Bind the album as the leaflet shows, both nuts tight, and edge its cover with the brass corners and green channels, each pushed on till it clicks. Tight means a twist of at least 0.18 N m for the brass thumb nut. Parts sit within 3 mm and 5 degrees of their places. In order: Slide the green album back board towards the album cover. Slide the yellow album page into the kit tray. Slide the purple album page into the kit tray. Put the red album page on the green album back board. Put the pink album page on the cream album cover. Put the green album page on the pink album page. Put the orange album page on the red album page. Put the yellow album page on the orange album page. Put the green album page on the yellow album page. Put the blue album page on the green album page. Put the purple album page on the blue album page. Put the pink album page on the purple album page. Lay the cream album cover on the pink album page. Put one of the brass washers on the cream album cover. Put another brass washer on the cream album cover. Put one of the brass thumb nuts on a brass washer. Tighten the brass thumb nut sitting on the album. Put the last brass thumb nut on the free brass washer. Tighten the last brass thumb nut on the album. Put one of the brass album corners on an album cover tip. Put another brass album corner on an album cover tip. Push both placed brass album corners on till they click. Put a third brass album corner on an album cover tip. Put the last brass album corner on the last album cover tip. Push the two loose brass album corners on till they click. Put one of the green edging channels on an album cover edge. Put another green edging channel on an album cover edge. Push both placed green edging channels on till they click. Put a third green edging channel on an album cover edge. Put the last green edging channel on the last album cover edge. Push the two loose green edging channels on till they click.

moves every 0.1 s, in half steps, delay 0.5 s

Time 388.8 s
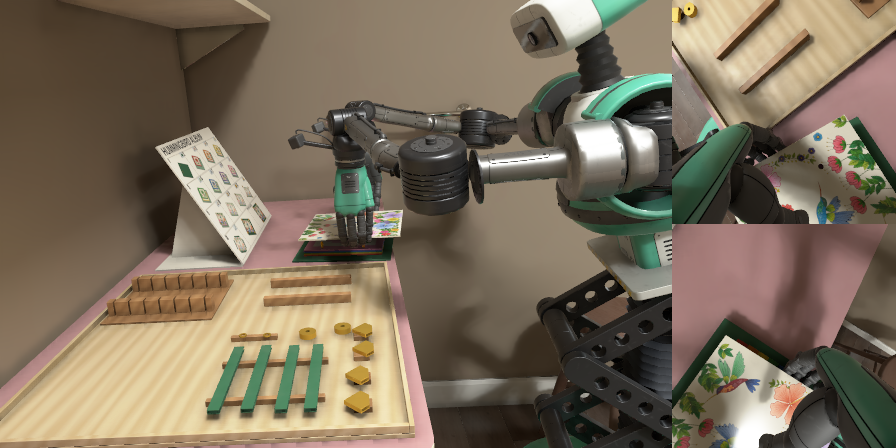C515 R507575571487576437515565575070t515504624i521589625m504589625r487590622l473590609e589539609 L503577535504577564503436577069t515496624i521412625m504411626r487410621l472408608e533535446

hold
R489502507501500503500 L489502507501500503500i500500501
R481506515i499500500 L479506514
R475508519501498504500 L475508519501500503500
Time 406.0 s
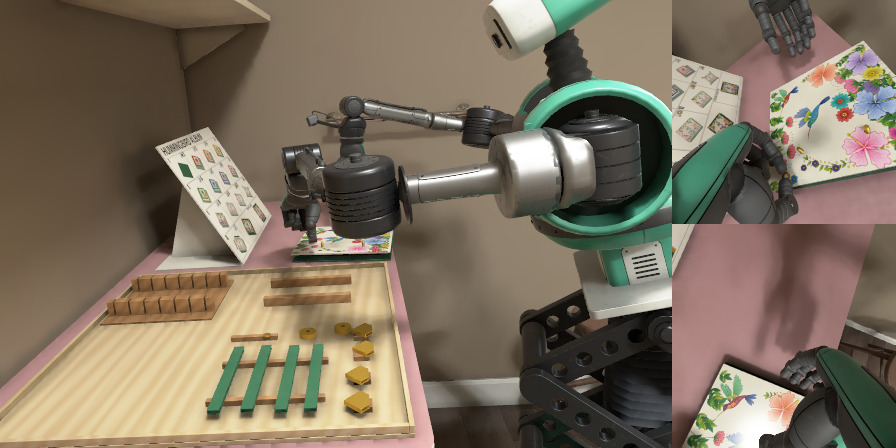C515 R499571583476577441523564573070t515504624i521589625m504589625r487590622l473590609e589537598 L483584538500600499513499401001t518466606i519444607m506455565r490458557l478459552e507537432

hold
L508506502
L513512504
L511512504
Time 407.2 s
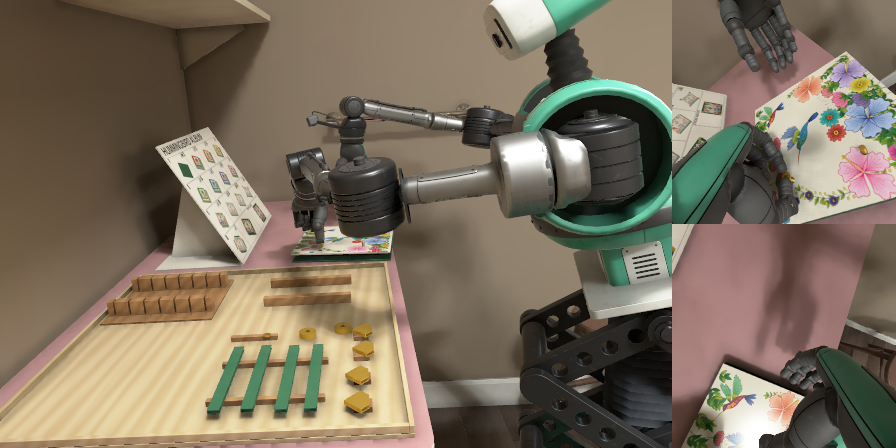C515 R499571583476577441523564573070t515504624i521589625m504589625r487590622l473590609e589537598 L487588545500600500504500400001t518466606i519444607m506455565r490458557l478459552e508539439

L500502500499500502500
hold
hold
hold
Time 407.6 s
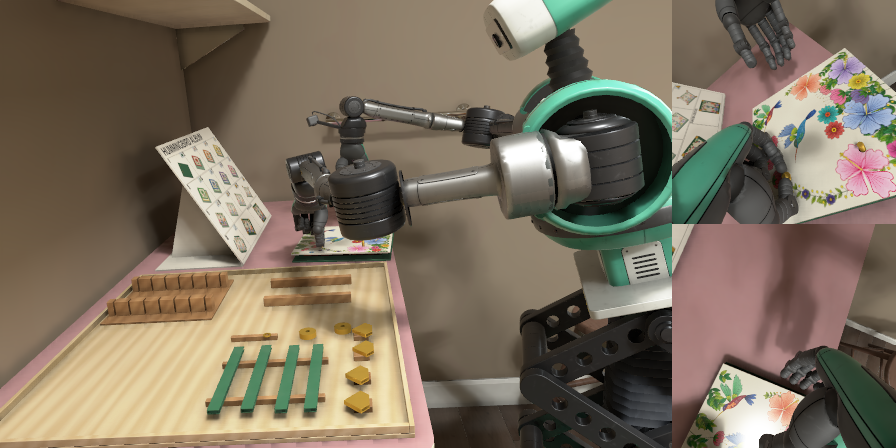C515 R499571583476577441523564573070t515504624i521589625m504589625r487590622l473590609e589537598 L487590545500600500504500400001t518466606i519444607m506455565r490458557l478459552e509540439

hold
L500500500
L500502500
hold
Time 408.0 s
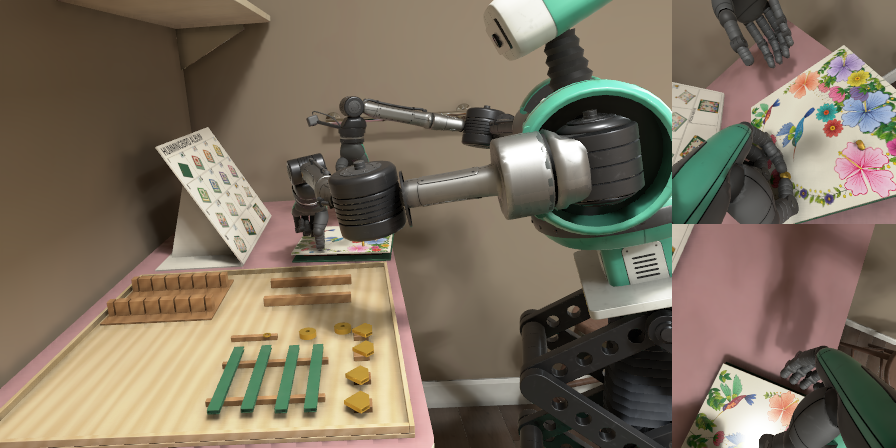C515 R499571583476577441523564573070t515504624i521589625m504589625r487590622l473590609e589537598 L487591545499600500504500400001t518466606i519444607m506455565r490458557l478459552e509540439

hold
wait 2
Lt500498499i500502499
Lt501500500i500501500
Lt500501500i500499500
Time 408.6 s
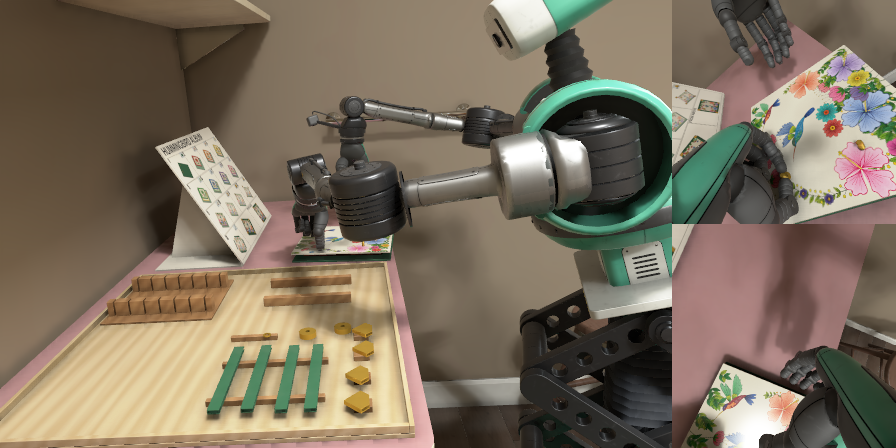C515 R499571583476577441523564573070t515504624i521589625m504589625r487590622l473590609e589537598 L487591545499600500504500400001t518466606i519444607m506455565r490458557l478459552e509541439

Lt500502500i500498500
Lt500503501i500497500
L501502498t500504501i500496500
Lt500506502i499492501m500501504r500500502l500501502
Lt499507502i498492501m500500506r500500504l501502503
L500502500t499506501i498493501m500500506r500501503l501501505
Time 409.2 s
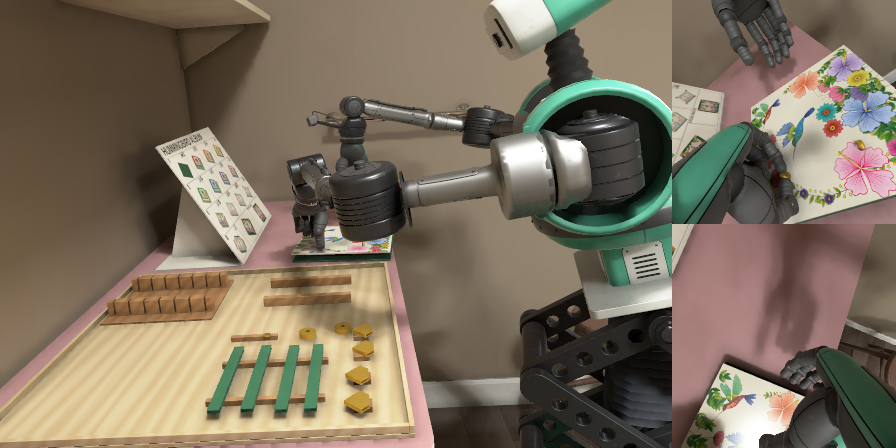C515 R499571583476577441523564573070t515504624i521589625m504589625r487590622l473590609e589537598 L487591545499600500504500400002t518466606i519444607m506455565r490458557l478459552e509541439

Li498495500m500500505r501502504
Lt500501500i500498500m500501504r500501505l500500504
Lt500498499i500502499m500501502l500500502
Lt500496499i501505499m500500498r500499499l500500499
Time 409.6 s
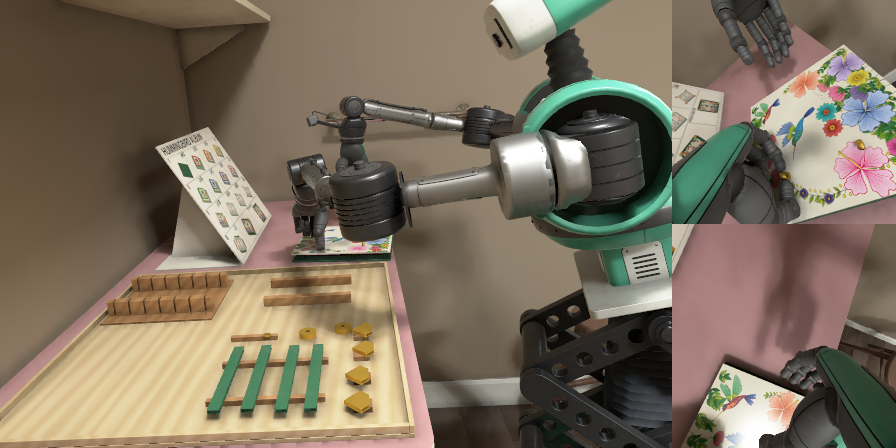C515 R499571583476577441523564573070t515504624i521589625m504589625r487590622l473590609e589537598 L487591545499600500504500400008t518470606i519438607m506456567r490459558l478460553e509541439

Lt500496499m500500497r500500497
Lm500500497r500500497l501500497
L497488491500496500500m500500497r500500497
L489466476500490500500m500500497l501499498
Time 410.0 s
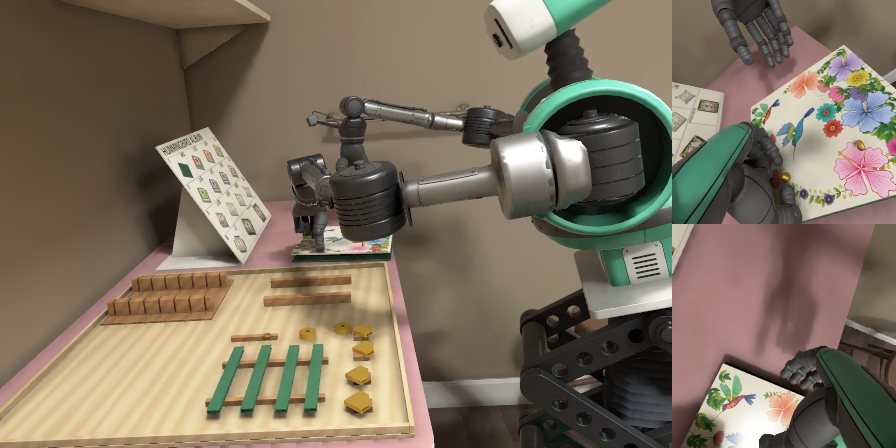C515 R499571583476577441523564573070t515504624i521589625m504589625r487590622l473590609e589537598 L487591545499600500504500400013t517473606i517433607m506457573r490460564l479461559e509541439

L481458452500482500500t500503501i499497501m500500504r500499504l500500504
L482470423500472500500r500500505
L486486424501472498500i499497501
L494494458501484498500i500499501l500500501
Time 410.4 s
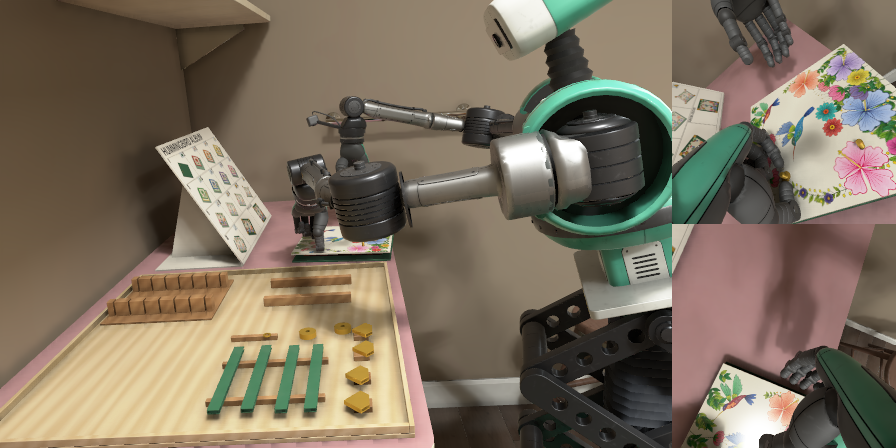C515 R499571583476577441523564573070t515504624i521589625m504589625r487590622l473590609e589537598 L487591545499600500504500400007t517469605i518437606m506457571r490460562l479461557e509541439

hold
hold
hold
hold
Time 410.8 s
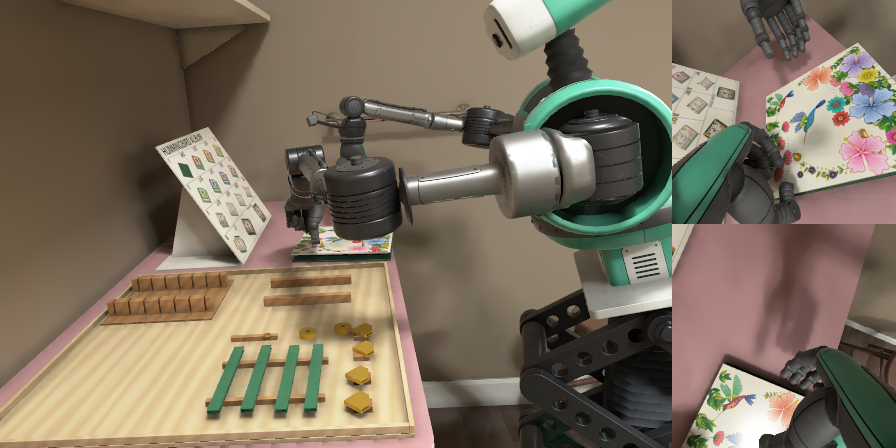C515 R499571583476577441523564573070t515504624i521589625m504589625r487590622l473590609e589537598 L484585535499600500517500401010t517471606i518435607m506457572r490460564l479461559e507537428

L494494460500484500500
L487490421500470500500
L483488400500464500500
L483492400500462500500
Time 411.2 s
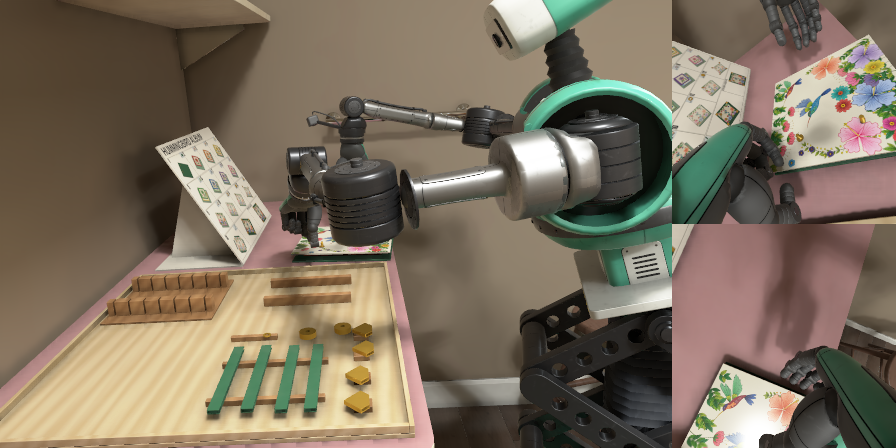C515 R499571583476577441523564573070t515504624i521589625m504589625r487590622l473590609e589537598 L483584530500600500524500403011t517472606i518434608m506457574r490460566l479461560e507537423

L483496402500460500500e522488417
L484498403498462499500e525488422
L484496403498462499500e530490425
L483500400499462497500e533496429
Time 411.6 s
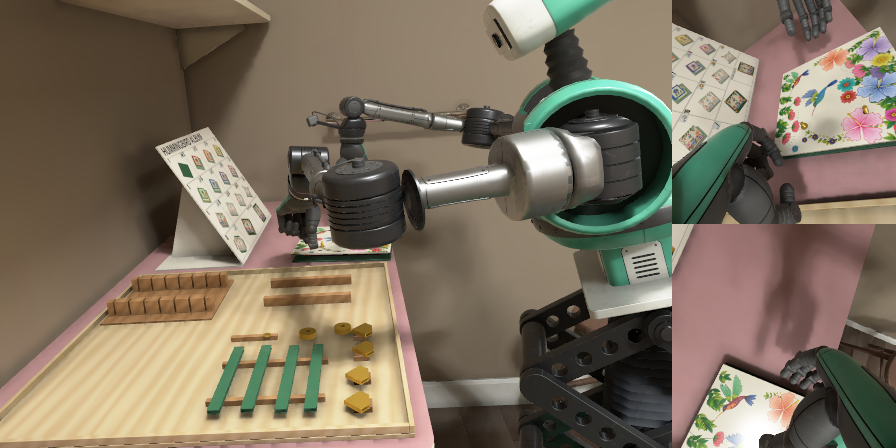C515 R499571583476577441523564573070t515504624i521589625m504589625r487590622l473590609e589537598 L481583519500600500537500407011t517472606i518434608m506457574r490460566l479461560e508536410

L483498402501462498500e536494434
L483504402498462499500e538496439
L483502402498462499500
L484502403498462499500
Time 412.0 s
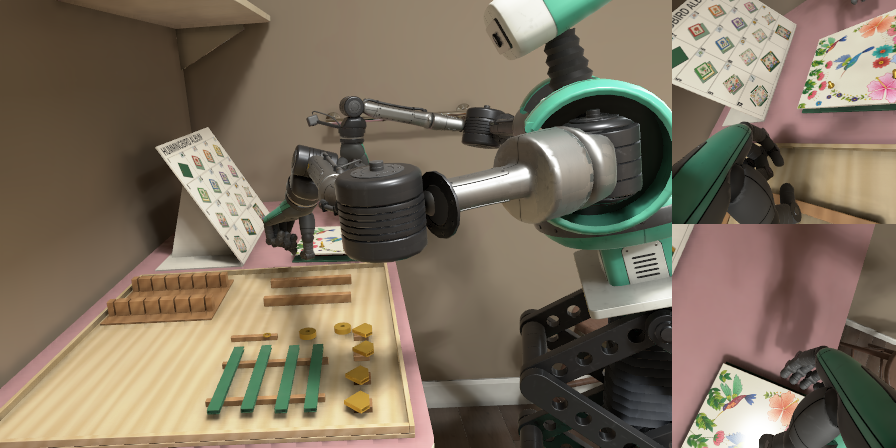C515 R499571583476577441523564573070t515504624i521589625m504589625r487590622l473590609e589537598 L477582498499600500562501422011t517472606i518434608m506457574r490460566l479461560e513534393

L484506403500462500500
L483506402500462500500
L483506402499462497500
L483506402499462497500
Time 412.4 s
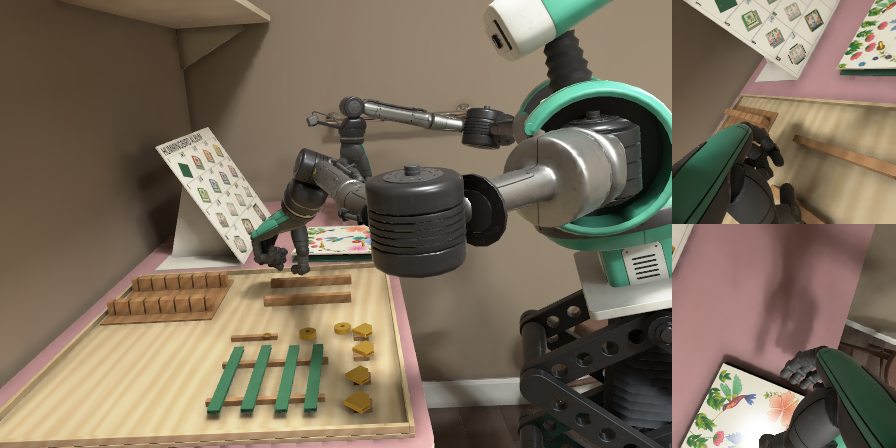C515 R499571583476577441523564573070t515504624i521589625m504589625r487590622l473590609e589536598 L472582477499600500582501442011t517472606i518434608m506457574r490460566l479461560e521533379

L482506404500462500500
L485508409500464500500
L491504443498476499500
L496500480
